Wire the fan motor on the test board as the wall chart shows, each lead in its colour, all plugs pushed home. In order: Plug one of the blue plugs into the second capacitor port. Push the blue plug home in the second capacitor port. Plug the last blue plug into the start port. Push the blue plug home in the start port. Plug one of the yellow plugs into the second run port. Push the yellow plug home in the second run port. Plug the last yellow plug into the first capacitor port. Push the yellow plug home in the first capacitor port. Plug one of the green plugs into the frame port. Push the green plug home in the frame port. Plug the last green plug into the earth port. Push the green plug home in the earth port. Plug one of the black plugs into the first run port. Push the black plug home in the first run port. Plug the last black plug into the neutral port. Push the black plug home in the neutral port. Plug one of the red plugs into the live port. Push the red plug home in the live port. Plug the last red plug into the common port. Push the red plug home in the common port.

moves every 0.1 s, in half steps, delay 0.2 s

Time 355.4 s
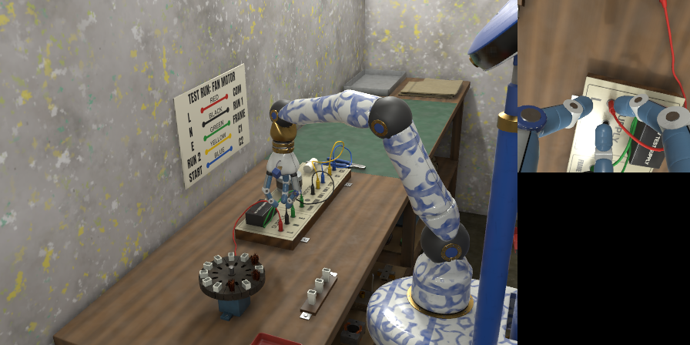C524 R504674590498599485431509572025t500479647i517510647m483510647e562603543

R423520468460538472500
R428534470460538472500
R437550474459538473500
R448564478459540473500e457596578
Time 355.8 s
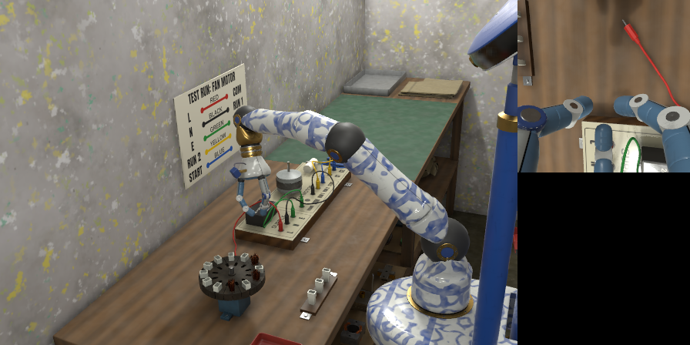C524 R488677583509590458458541581025t500479647i517510647m483510647e542622555

R457572480462538476500e474582576
R468570484470528483500
R477562484480518490500
R487550486
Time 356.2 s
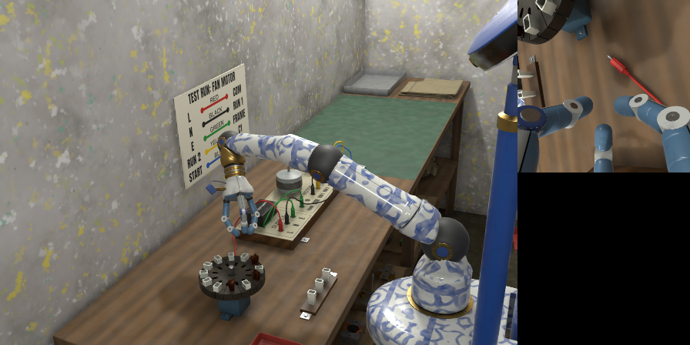C524 R478690578510575435487566574025t500479647i517510647m483510647e535639569

R495534489497504499500
R499518494
hold
hold
